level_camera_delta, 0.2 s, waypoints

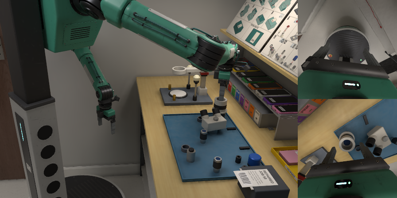R 345 561 1241, -1 100 -1, -24 -1 -97, 78. L -221 842 1399, 0 100 0, 68 0 -73, 110. Base. Camera 1494, 1 43 90, 100 -2 0

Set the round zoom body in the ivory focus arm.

R500513501 L500500500500500500500 B500500500
